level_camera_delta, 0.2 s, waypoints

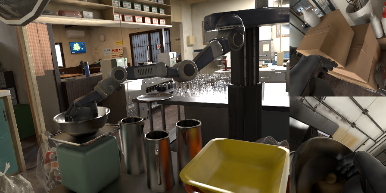R -259 245 799, -25 96 -12, -86 -28 -42, 68, tips 15 2 125, 21 85 125, 4 85 125, -13 85 122, -28 87 109. L 613 16 744, 0 100 0, -18 0 98, 96, tips 15 12 123, 21 -106 124, 4 -106 125, -13 -107 122, -28 -104 102. Camera 482, -2 19 98, 100 9 0

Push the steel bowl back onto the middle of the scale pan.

R500501500500500500501t501500500i500500500m500500500r500500500l500500500 L500500500500500500500
